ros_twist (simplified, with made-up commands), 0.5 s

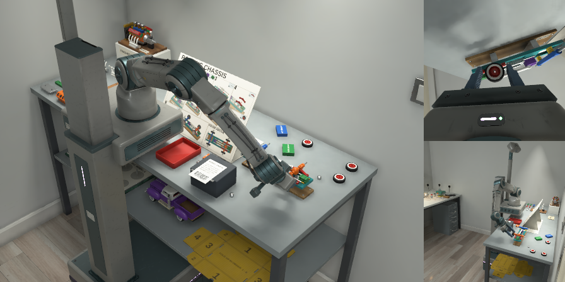R 205 -567 73, 71 17 -68, 2 96 26, 55. Base. Camera -931 -1277 1134, 61 56 -57, 68 -74 0

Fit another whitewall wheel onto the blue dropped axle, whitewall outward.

twist: {linear: {x: -0.019, y: -0.016, z: 0.044}, angular: {x: 0.08, y: 0.03, z: -0.05}}
gripper: {position: 0.055}
cmd_vel: {linear: {x: 0.000, y: 0.000}, angular: {z: 0.000}}
